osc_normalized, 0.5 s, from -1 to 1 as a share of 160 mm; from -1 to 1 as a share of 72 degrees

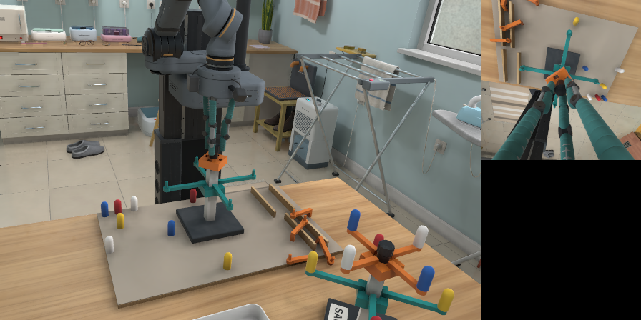R 466 -123 1064, 0 0 -100, 81 -59 0, 27. Base. Camera 1320 -473 1467, -81 40 -43, 41 91 9

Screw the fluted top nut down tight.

[0.000, 0.000, 0.000, -0.007, 0.000, -0.650, 0.64, 0.000, 0.000, 0.000]
